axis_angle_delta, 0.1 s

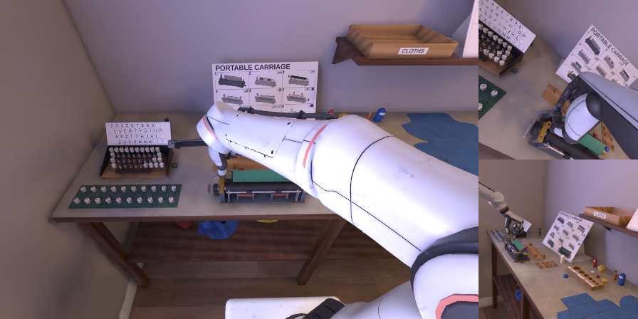R 518 196 97, 0 -1 -100, 100 0 0, 0, tips 24 51 154, 26 81 156, 9 63 89, -14 60 80, -31 59 72. Base. Camera 22 155 628, 71 -2 -71, -2 -100 0

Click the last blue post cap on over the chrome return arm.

position: 0.0 0.0 0.0; rotation: 0.97 -0.04 -0.23 0.3; thumb: 0.1 0.8 -0.3; index: 0.2 -0.8 -0.4; middle: 0.0 0.0 0.1; ring: 0.0 0.0 0.0; little: 0.1 0.0 0.0
